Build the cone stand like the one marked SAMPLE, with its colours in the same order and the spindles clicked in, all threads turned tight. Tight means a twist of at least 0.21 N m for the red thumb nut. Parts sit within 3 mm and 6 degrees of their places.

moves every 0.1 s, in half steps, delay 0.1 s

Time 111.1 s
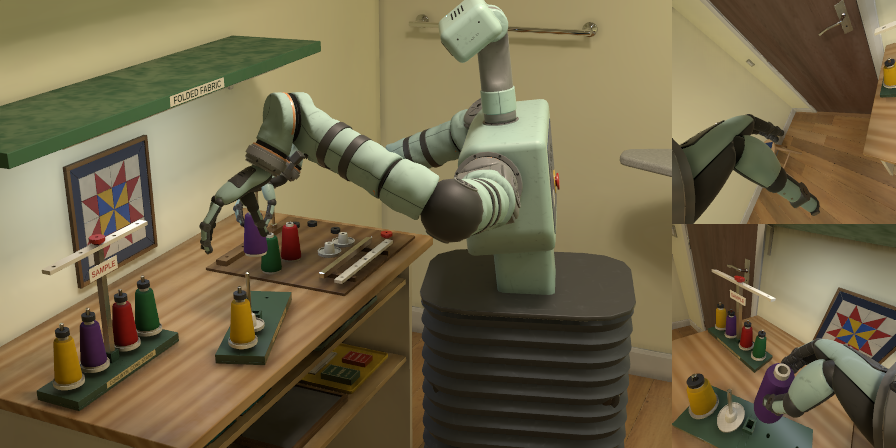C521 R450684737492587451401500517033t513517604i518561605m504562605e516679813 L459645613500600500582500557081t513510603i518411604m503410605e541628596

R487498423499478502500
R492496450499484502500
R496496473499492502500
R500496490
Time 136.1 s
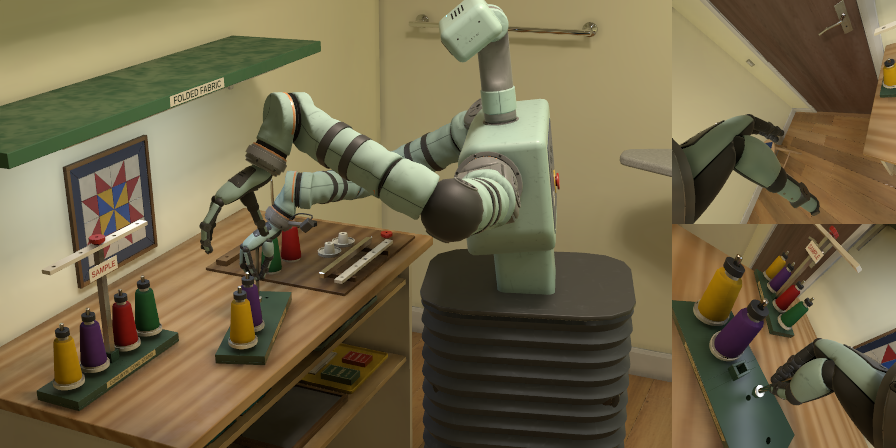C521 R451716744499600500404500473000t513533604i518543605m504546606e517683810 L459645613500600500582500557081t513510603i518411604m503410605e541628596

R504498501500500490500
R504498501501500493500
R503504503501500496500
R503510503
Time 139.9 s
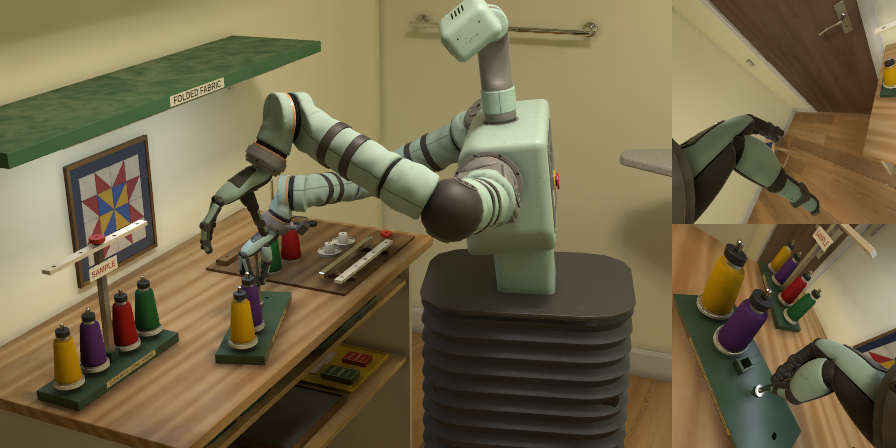C521 R451719745506600500404506473000t513533604i518543605m504545605e517683809 L459645613500600500582500557081t513510603i518411604m503410605e541628596

hold
hold
hold
R503510500
R503524500
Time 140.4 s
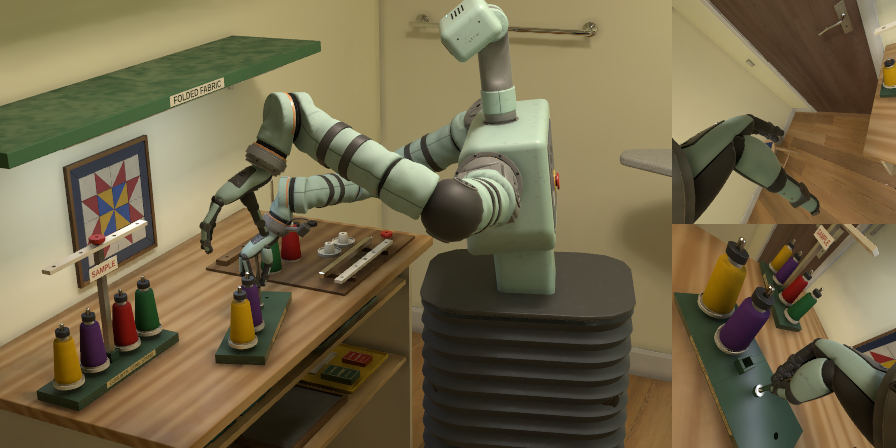C521 R451720745506600500404506473000t513533604i518543605m504545605e517684809 L459645613500600500582500557081t513510603i518411604m503410605e541628596

R504526501
R504528501
R503526503t501508497i499496498m500497499
hold
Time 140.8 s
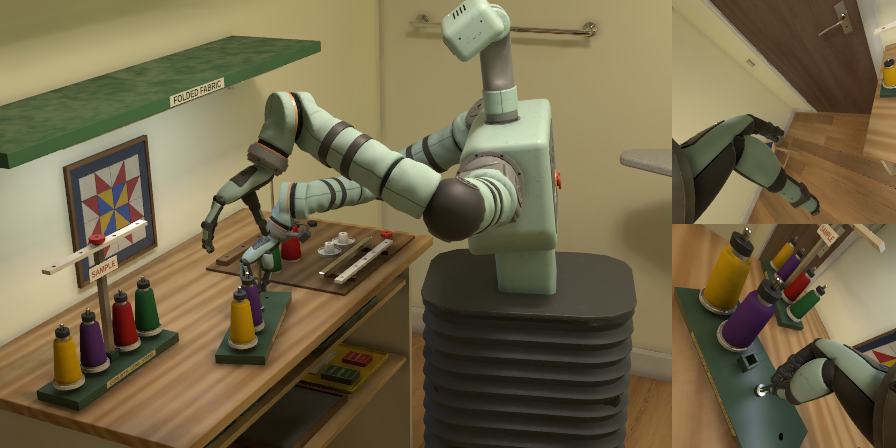C521 R451723744505600500404505474000t513532604i518543605m504545604e518685808 L459644613500600500582500557081t513510603i518411604m503410605e541628596

hold
hold
R505506504t500507498i500498500m500498500
R505494504t500502500i500499500m500499500
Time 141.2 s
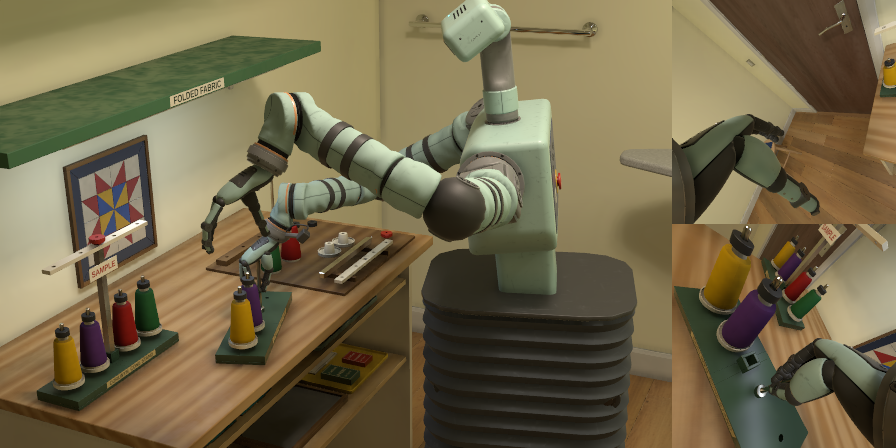C521 R451723744506600501404506473000t513532604i518542604m504544604e518685808 L459645613500600500582500557081t513510603i518411604m503410605e541628596

R503488503t500499500i500500499m500500499
R503486503t500498500i500501499m500501499
Ri500502499m500502499
Rt500498500i500502500m500503500
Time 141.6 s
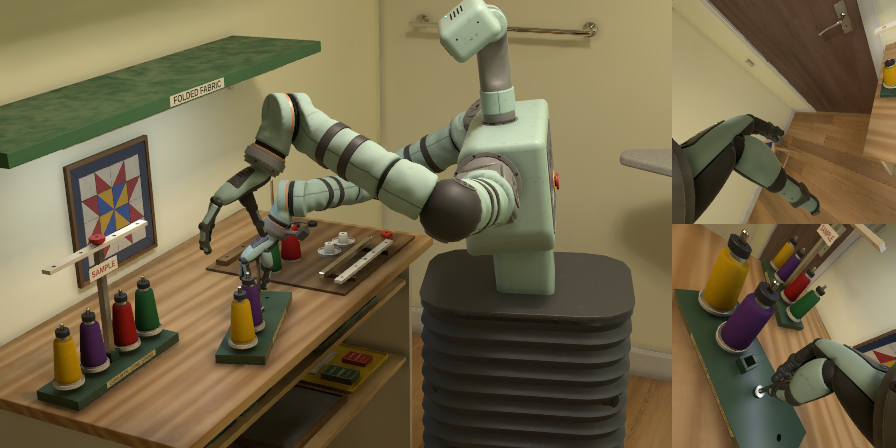C521 R451722744507600500404506473002t513530605i518544604m503546604e518685808 L458645613500600500582500557081t513510603i518411604m503410605e541628596

Rt500496500i500506501m500506501
Ri500508501m500507501
Ri499509501m500504501
Ri500504500
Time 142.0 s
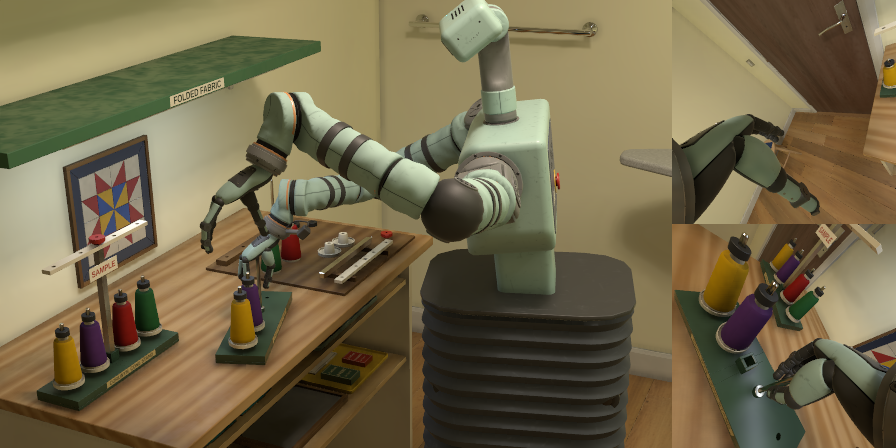C521 R451722745506600500404506473012t513527605i518551605m503552605e518684808 L459645613500600500582500557081t513510603i518411604m503410605e541628596

R502478501t500501500i500499500m500498500
R500446500
R499418502m500499500
R496396505
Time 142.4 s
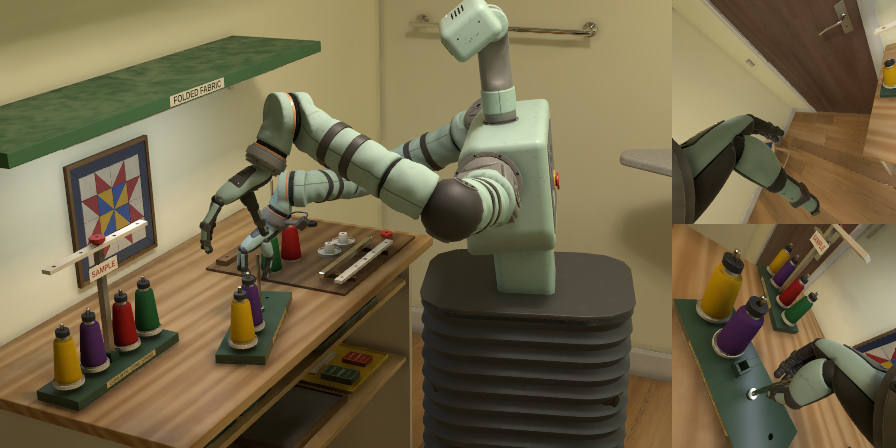C521 R451714744506600500404506473012t513527605i518552605m503551605e516682809 L459645613500600500582500557081t513510603i518411604m503410605e541628596

R498402524497504500500t499494500i500506500m500506500
R504420559493514502500t499491500i500509500m500509500
R508444589489522504500m500508500
R511462604486524504500
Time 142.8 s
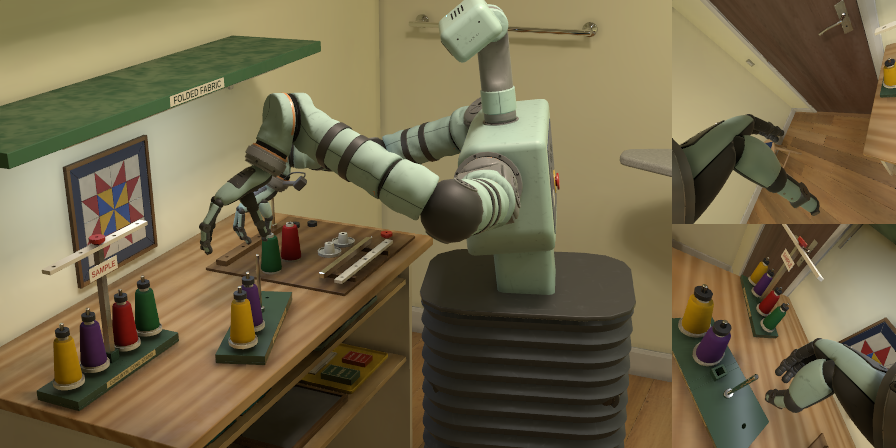C521 R450695753505600496402504480024t512521605i518558605m503558605e514673814 L459645613500600500582500557081t513510603i518411604m503410605e541628596

R512472610488526503500
R511474611489526504500
R512476610488526506500
R516480611486526504500
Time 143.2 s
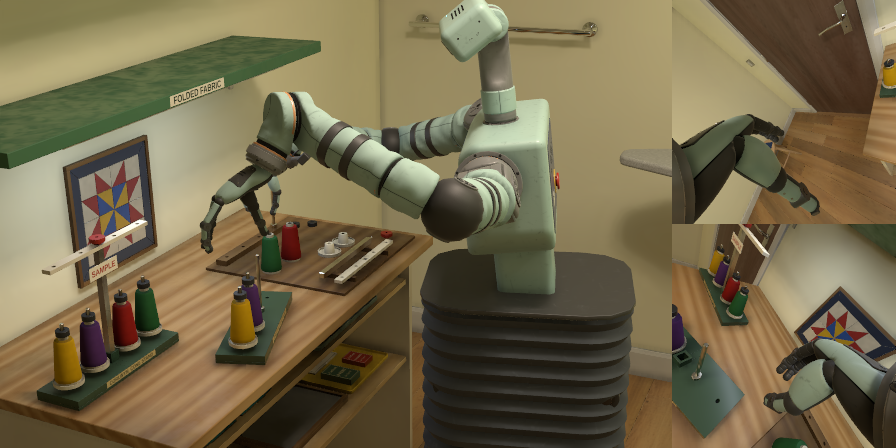C521 R452689777499599486400499499029t512518605i518560605m503560605e524671831 L459645614500600500582500557081t513510603i518411604m503410605e541628596

R522488610486528504500
R532500608488528506500
R541516602486528504500
R550532594486528504500e593520541
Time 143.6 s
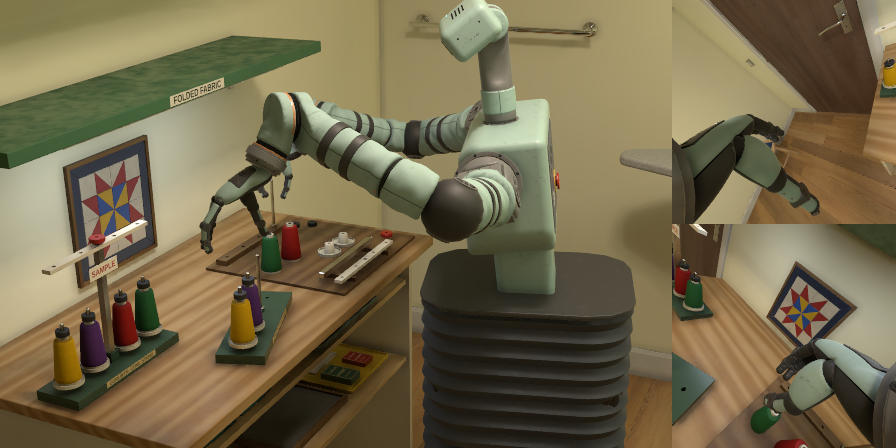C521 R457688800491597476402496521030t512518605i518560605m503560605e540671845 L459645613500600500582500557081t513510603i518411604m503410605e541628596

R558544585486528504500
R561552577488528506500
R564558574489526504500
R566560571488524503500
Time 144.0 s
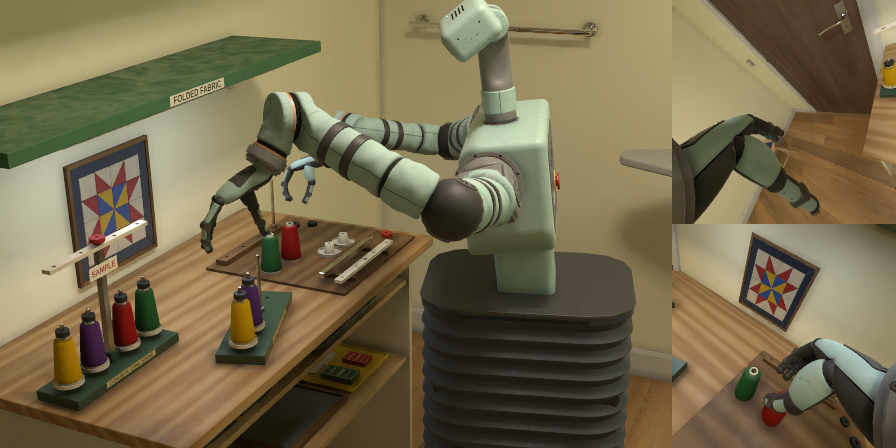C521 R469699818482593469409496541030t512518605i518560605m503560605e562675853 L459644614500600500582500557081t513510603i518411604m503410605e541628596

R565560570489526504500
R565560570489526504500e593522493
R563558569486526504500
R560558566486526504500
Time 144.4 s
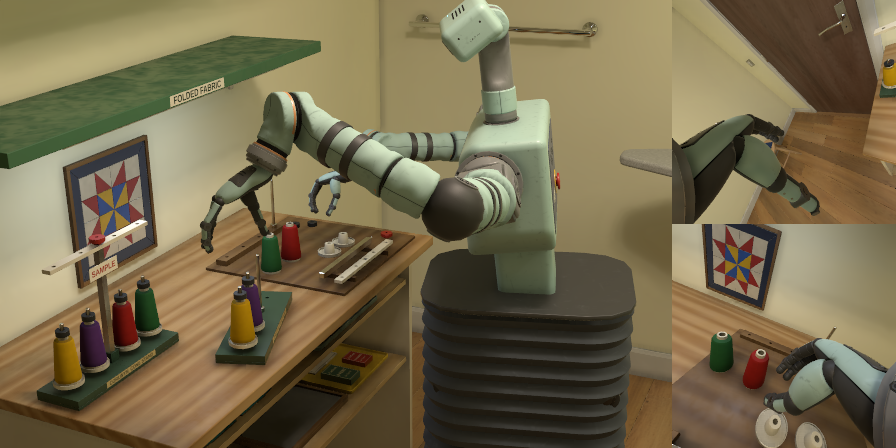C521 R483712834472589464418498558030t512518605i518560605m503560605e584678854 L459644614500600500582500557081t513510603i518411604m503410605e541628596

R544556548492520504500
R518548519497510500500
R501532498
R498514496500502500500
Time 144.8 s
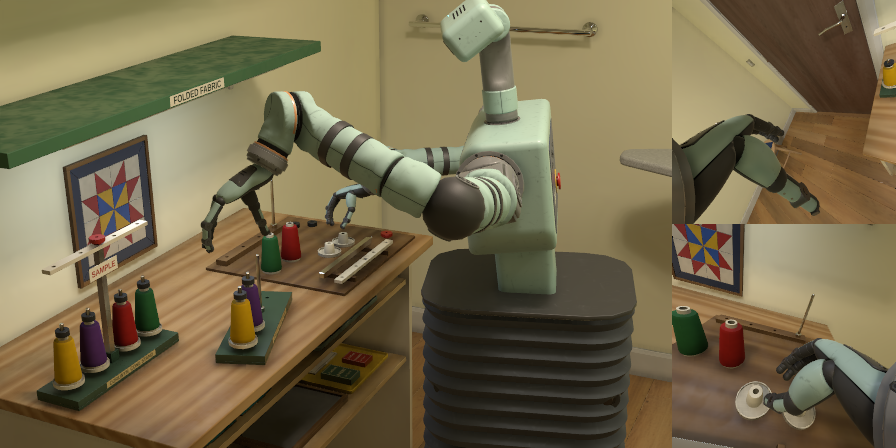C521 R490724841467587463426500567030t512518605i518560605m503560605e596683850 L459644614500600500582500557081t513510603i518411604m503410605e541628596

hold
R501496498500500500500
R503496500
hold
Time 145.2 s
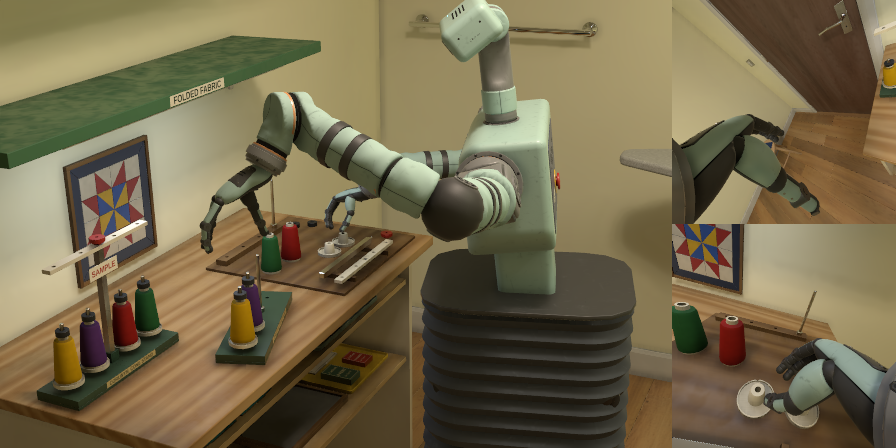C521 R489725841466587463426500567030t512518605i518560605m503560605e596685849 L459645614500600500582500557081t513510603i518411604m503410605e541628596

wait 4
R501498498
hold
hold
hold
R492524488
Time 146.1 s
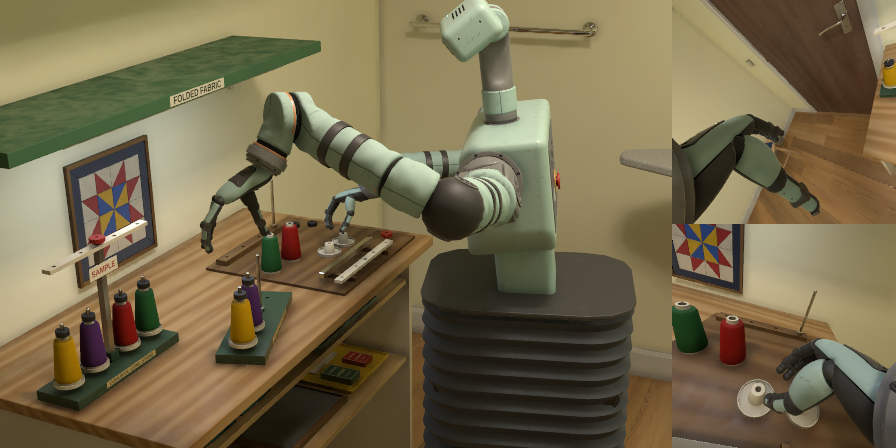C521 R489725841466587463426500567030t512518605i518560605m503560605e596685849 L459645614500600500582500557081t513510603i518411604m503410605e541628596

R480550477t501504500i500498500m500497500
R480548477t501506500i500496500m500495500
R488534483m500495500
R495516491t500505500i500496500m500495500
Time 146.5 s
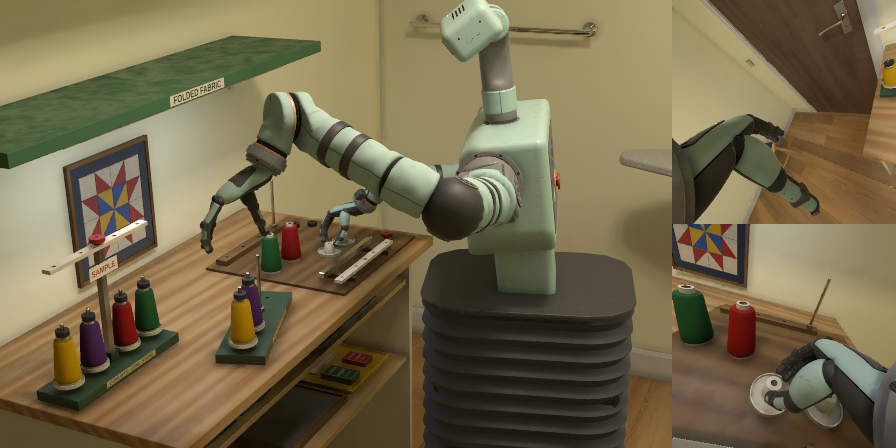C521 R485734837466587463426500567023t513522605i518558605m503557605e592692845 L459645614500600500582500557081t513510603i518411604m503410605e541628596

R500502497t500504500i500496500m500495500
Rt500499500m500500499
Rt500503499i500499500m500498499
Rt500508498i500498499m500497499
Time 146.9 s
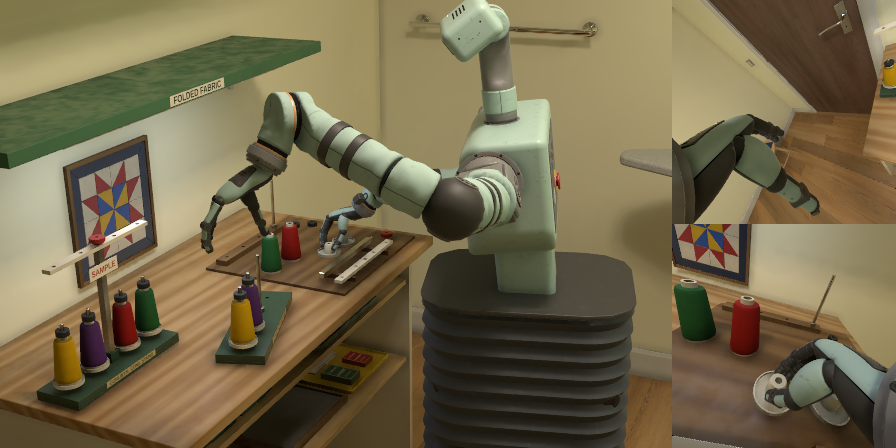C521 R485735836466587463426500567020t513523605i518555605m503555605e591694844 L459644614500600500582500557081t513510603i518411604m503410605e541628596

Rt500512497i500496499m500496499
R503492500t500512497i500495499
R501464496500496500500i499494499m501495499
R496432489500492500500i499494498m501495498
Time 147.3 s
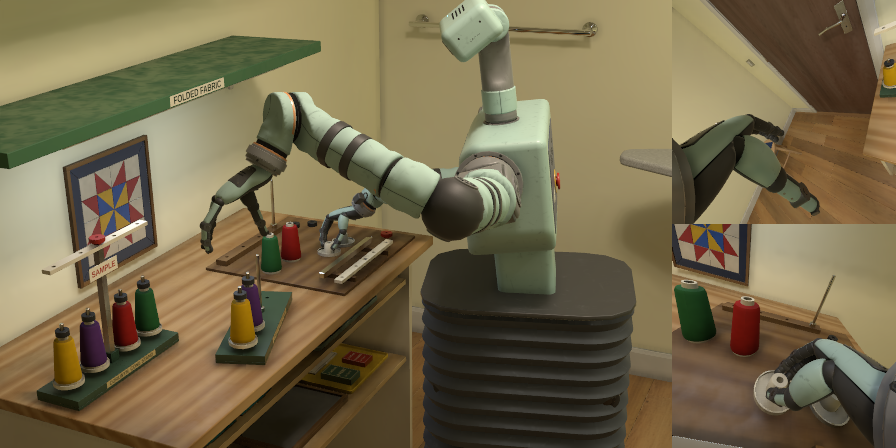C521 R485734836467587463426500567017t513525604i518554605m503555606e591694844 L459645614500600500582500557081t513510603i518411604m503410605e541628596

R488412473500486500500
R484406456500478500500
R480404448500472500500
R478406444499470502500
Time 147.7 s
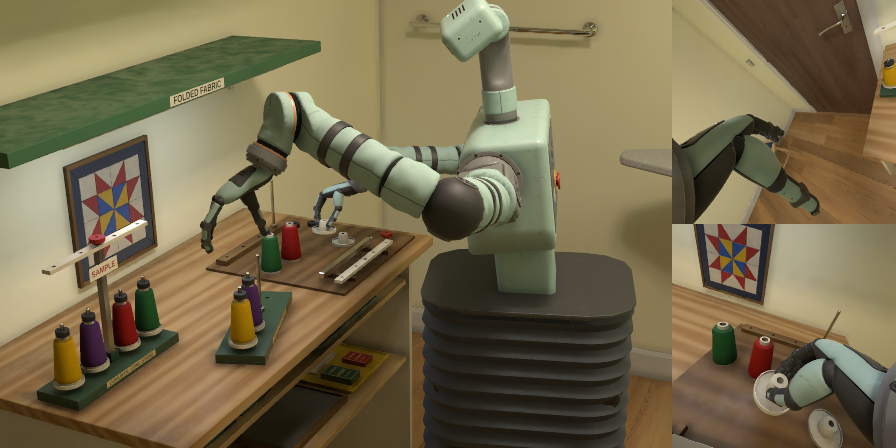C521 R482716829472587459418500557017t513525605i517554605m504555605e587685850 L459644614500600500582500557081t513510603i518411604m503410605e541628596

R474416433499470502500
R472428423500468500500
R468446412498468499500
R464462404498470499500
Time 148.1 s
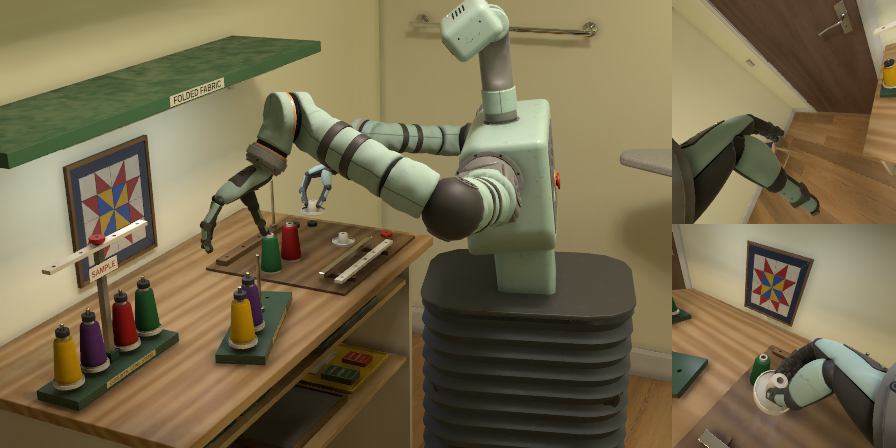C521 R476699813482587454407500537017t513525605i517554605m504555605e575676855 L459644614500600500582500557081t513510603i518411604m503410605e541628596

R462480400499472502500e413522474
R462490397499472502500e412532463
R462494397499472502500
R462496397499472502500
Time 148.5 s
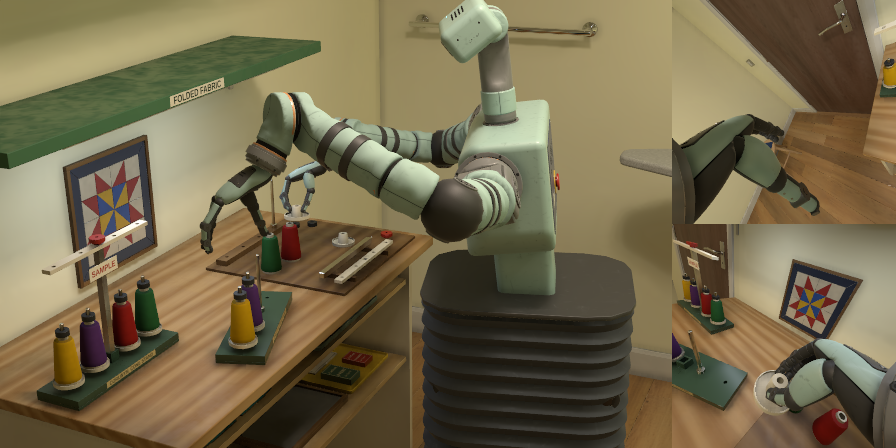C521 R468696791492587451401500516017t513525605i517554605m504555605e557679850 L459645614500600500582500557081t513510603i518411604m503410605e541629596

R462498397500472500500
R462496397500474500500
R462496397499474502500
R462498397499472502500
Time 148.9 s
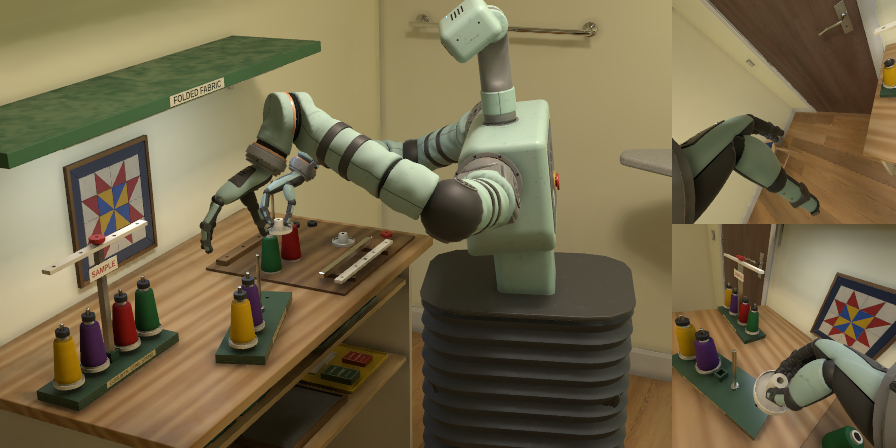C521 R459695768503587451400500495017t513525605i517554605m504555605e538681838 L459645614500600500582500557081t513510603i518411604m503410605e541629596

R464498404499474502500e436506426
R470498417499478502500
R479498440499484502500
R488498464499490502500
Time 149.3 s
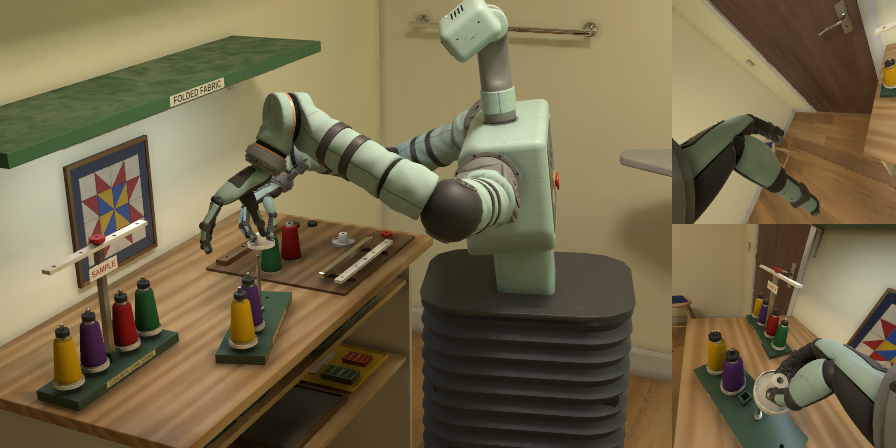C521 R452696748512587452403500477017t513525605i517554605m504555605e524681823 L459645613500600500582500557081t513510603i518411604m503410605e541628596

R496496486t500509497i500496499m500496499
Rt499507498i500497499
R502498501
hold
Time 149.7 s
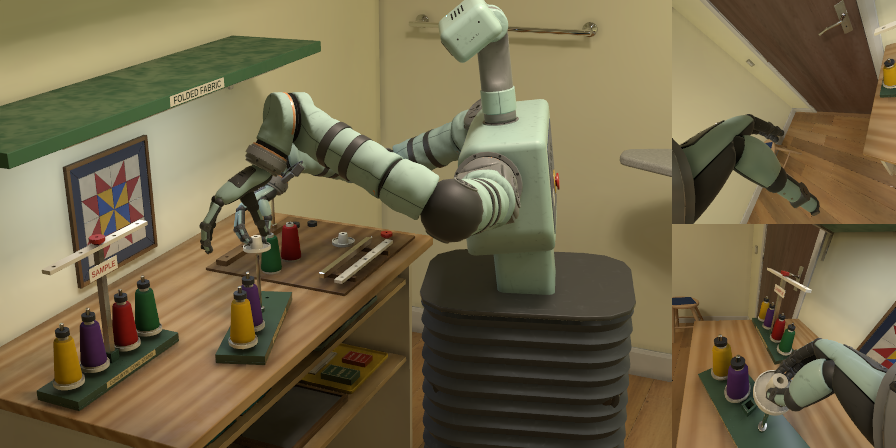C521 R451695745513587452404500474017t513525604i518554605m503555606e521681819 L459645614500600500582500557081t513510603i518411604m503410605e541628596

Rt500507498
hold
hold
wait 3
R505496504
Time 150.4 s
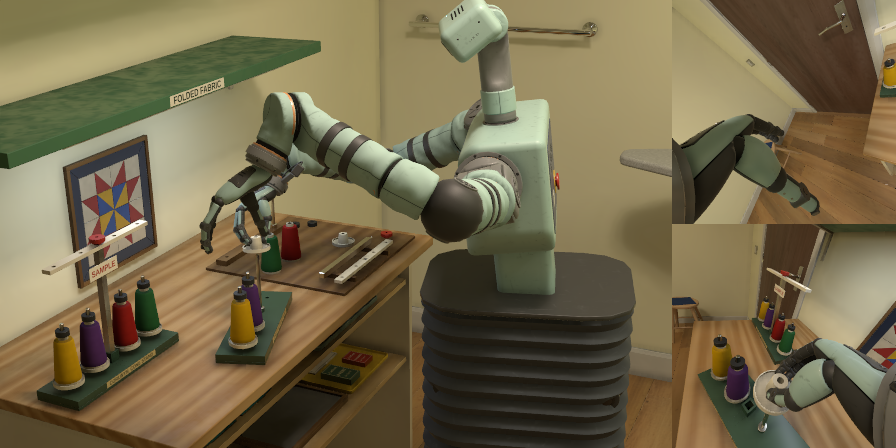C521 R451696745513587452403500474017t513525604i518554605m503555606e521681819 L459645613500600500582500557081t513510603i518411604m503410605e541628596

hold
hold
hold
R504506501510500503500
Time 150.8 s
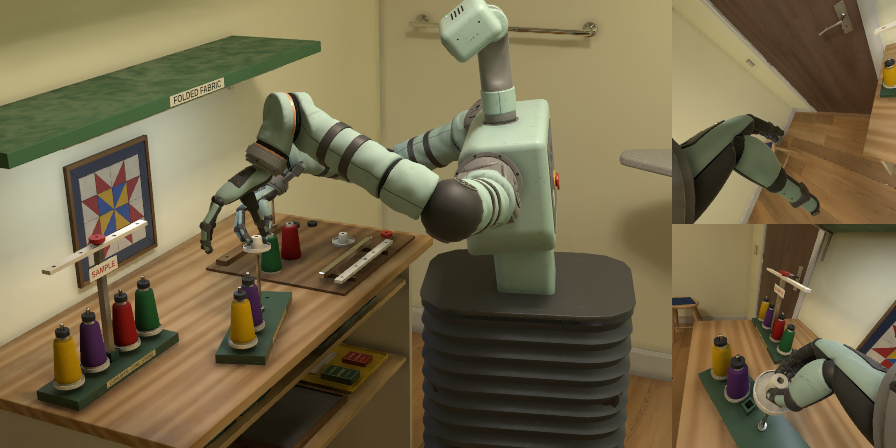C521 R451696745513587452403500474017t513525604i518554605m503555606e521681820 L459645613500600500582500557081t513510603i518411604m503410605e541628596

R507514501521500506500
R506510499516500505500
R501506498
R498504499
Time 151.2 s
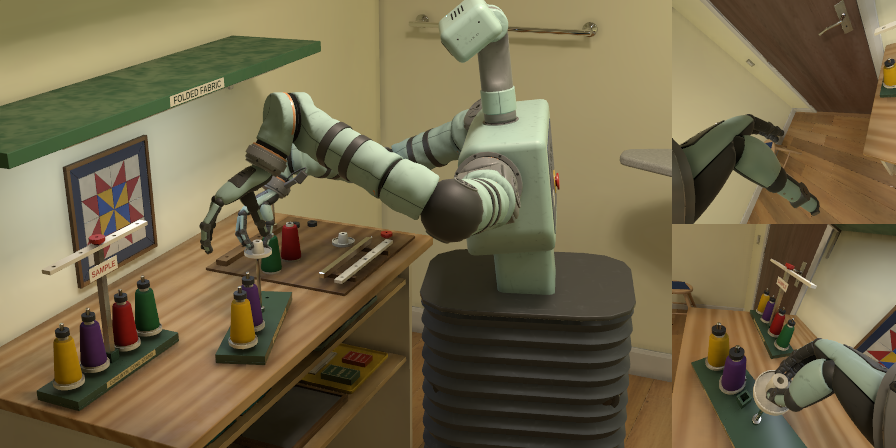C521 R451698745510592461403499474017t513525604i518554605m503555606e520680819 L459645613500600500582500557081t513510603i518411604m503410605e541628596

R499504502
R502506501t500509498
R503504503
hold
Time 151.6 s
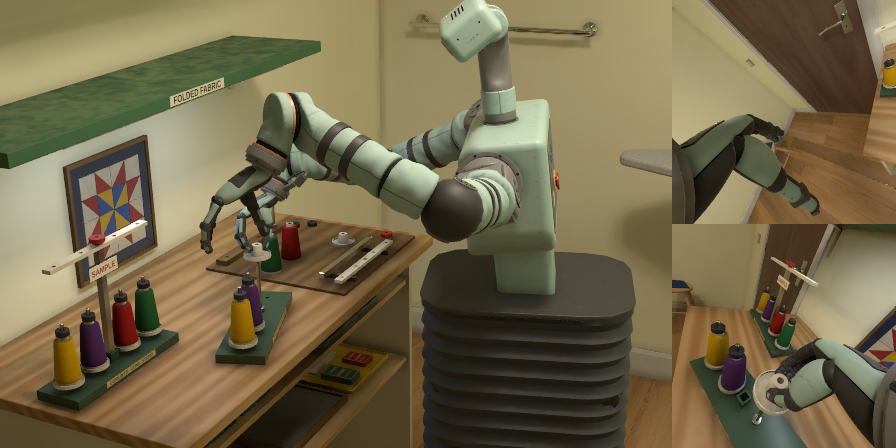C521 R451700745510592461404499474017t513525604i518554605m503555606e520681818 L459645613500600500582500557081t513510603i518411604m503410605e541628596

hold
hold
R503526503
R503556503
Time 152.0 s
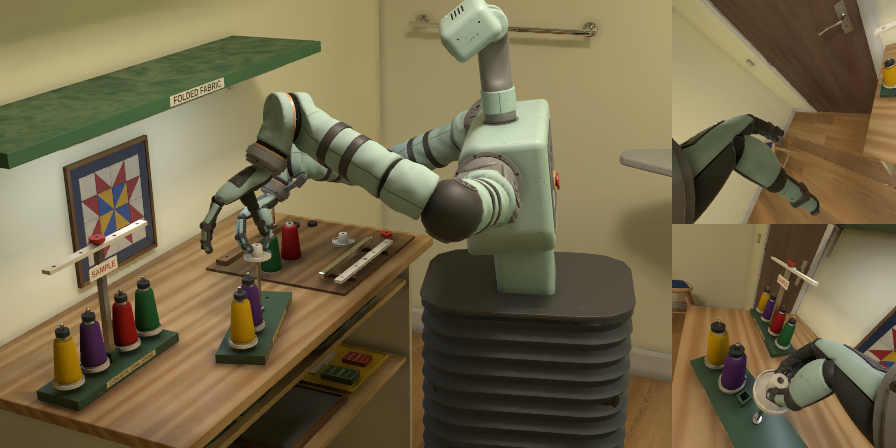C521 R451701745510592461404499474017t513525604i518554605m503555606e521681819 L459645613500600500582500557081t513510603i518411604m503410605e541628596

R503578503
R503588503t500509498i500495499m500495498
R503582503t500510497m500494498
R504570501
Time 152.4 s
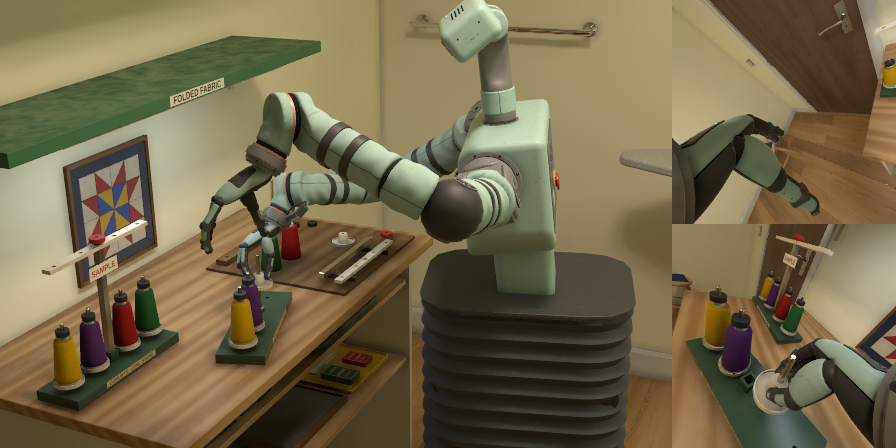C521 R451719745510592461404499474017t513525604i518554605m503555606e525689817 L459645613500600500582500557081t513510603i518411604m503410605e541628596

R504550501
R502528501t500507498i500496499m500496498
R502512501t500502500i500499500m500498500
Rt500499500i500501500m500501500
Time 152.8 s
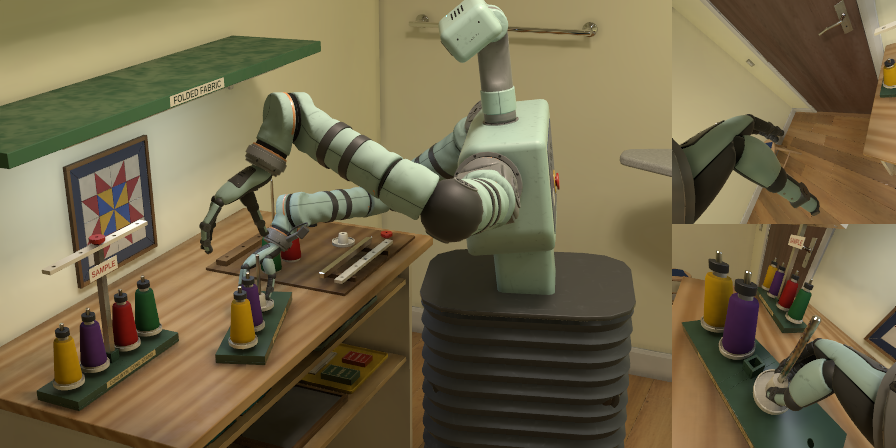C521 R451729745510592461404499474017t513526604i518554605m503555606e528694814 L459645613500600500582500557081t513510603i518411604m503410605e541628596

R503498503t500499500i500502500
Rt500498500i500502500m500502500
Rt500498500i500502500m500502500
Rt500495500i500505500m500505500
hold
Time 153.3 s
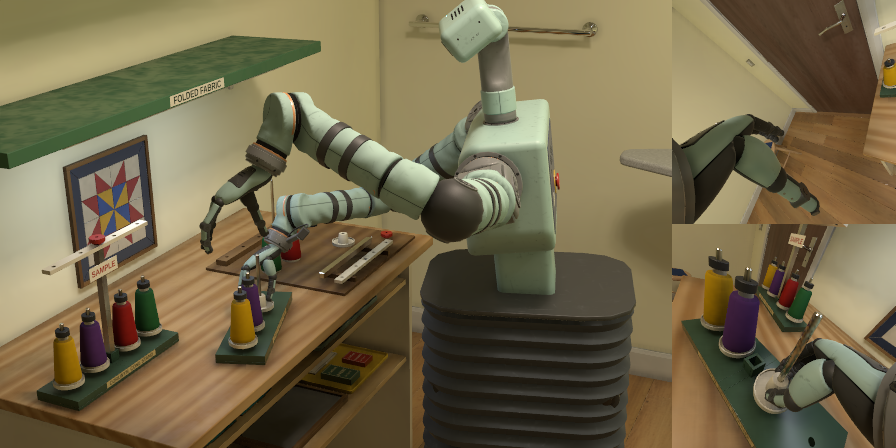C521 R451729745510592461404499474022t514523605i518557605m503558606e528694814 L459645613500600500582500557081t513510603i518411604m503410605e541628596

R499482507t499501500i499497500m501497499
R497452520
R498428537500502500500t499495500i500504500m500504500
R503418557498508499500t500488500i500512500m500512500
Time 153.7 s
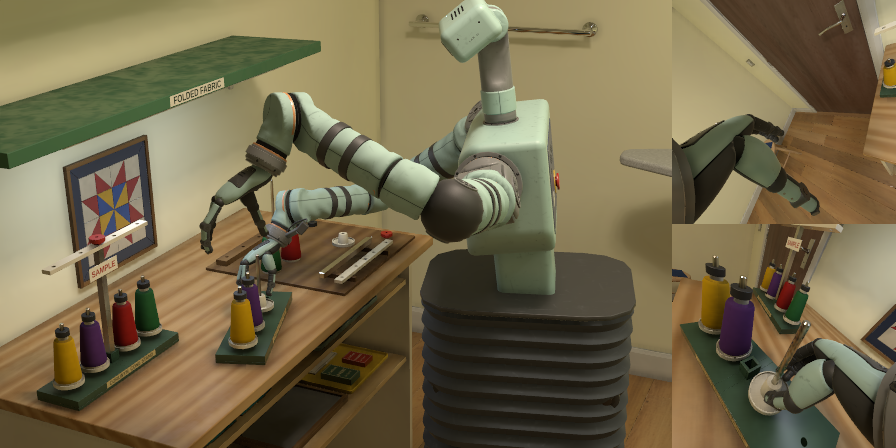C521 R451725747510592461403499474023t513522605i518557605m504557605e527692816 L459645613500600500582500557081t513510603i518411604m503410605e541628596

R510420574497514500500
R517434588497516500500
R520448596496520499500
R523464603496522499500e549486557
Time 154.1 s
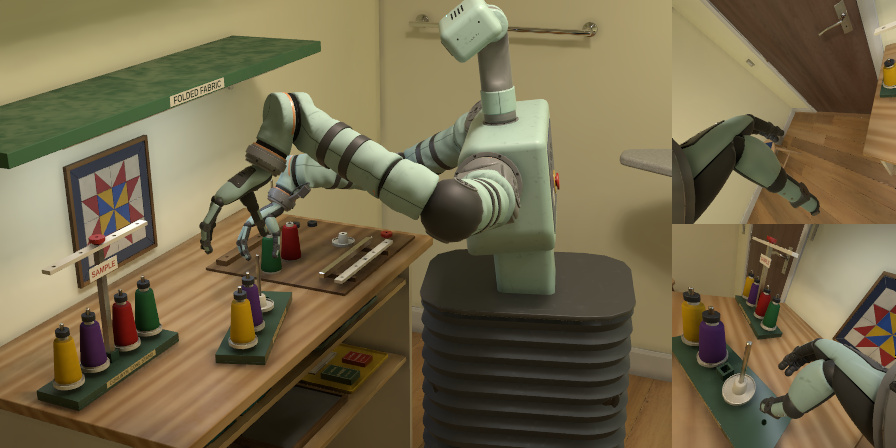C521 R452709762506591459401499483045t513511605i518568605m504569605e531685828 L459645613500600500582500557081t513510603i518411604m503410605e541628596

R523478606496522499500
R523486608496522499500
R523492608496522499500
R523498608497522500500
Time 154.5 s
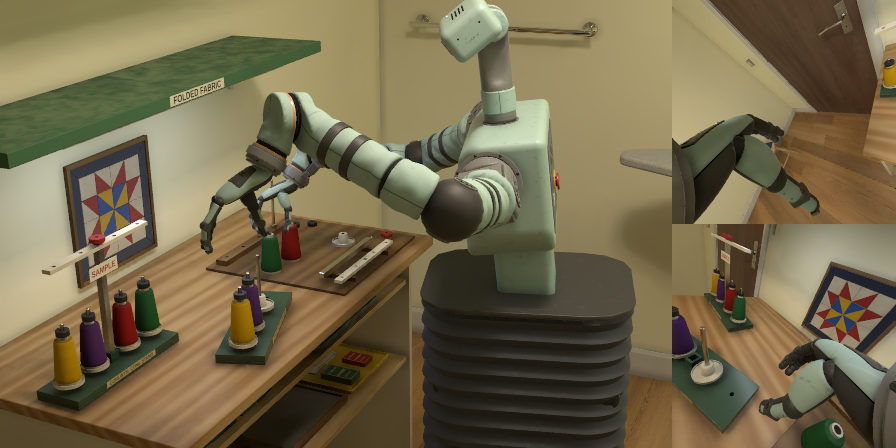C521 R456703785499590456400499500047t513510605i518569605m504569605e543682841 L459645613500600500582500557081t513510603i518411604m503410605e541629596

R522500610497522500500
R522498610497522500500
R523498608497522500500e554488525
R523498608496522499500e551488520
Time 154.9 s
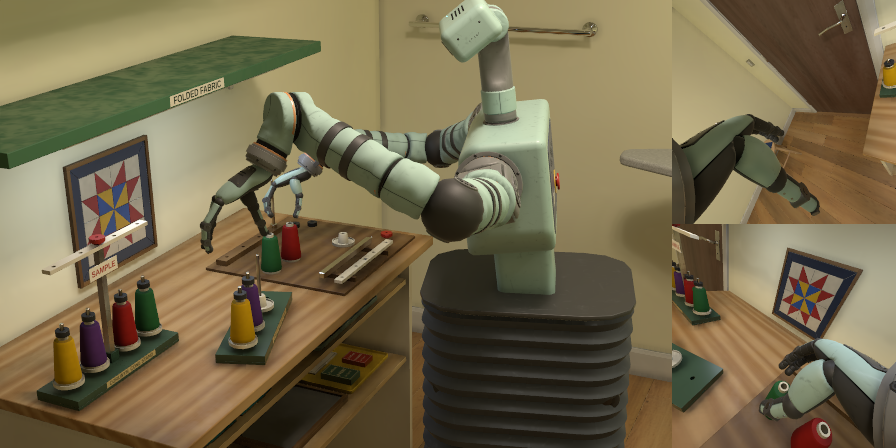C521 R460703809491588454401499517047t513510605i518569605m504569605e557678850 L459645614500600500582500557081t513510603i518411604m503410605e541628596

R523498606497520500500e545486518
R521498602497520500500
R516508579497518500500
R507522539
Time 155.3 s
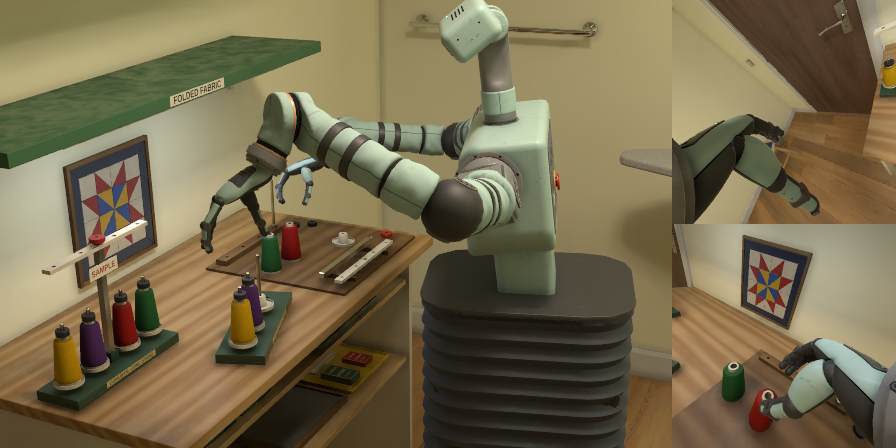C521 R465703833484587453405500532047t513510605i518569605m504569605e567675854 L459645614500600500582500557081t513510603i518411604m503410605e541629596

R501524508500504500500
R500512497
hold
hold
